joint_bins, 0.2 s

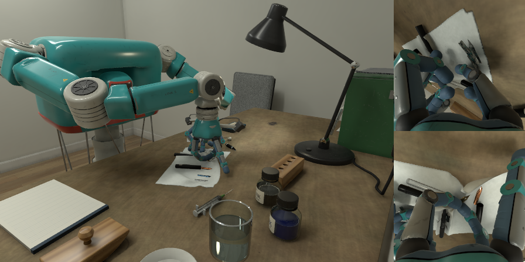R joints 78 9 -53 61 64 -98 166, 516 15 14, -1 1 -100, -27 -96 0, 0, tips 0 -5 111, 88 0 116, 0 5 111, -87 0 116. L joints 46 40 -43 114 -119 71 -159, 455 70 13, 23 -56 -80, -63 54 -56, 6, tips 0 0 123, 20 0 91, 0 -19 91, -19 0 91. Torso joints 309. Camera 930 -500 315, -63 72 -31, 75 66 -1

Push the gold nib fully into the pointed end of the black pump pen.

128 128 128 128 128 128 128 0 128 128 128 128 128 128 128 128 128 128 128 128 133 128 125 124 133 133 125 12 128 128 128 128 128 128 128 128 128 128 128 128 128
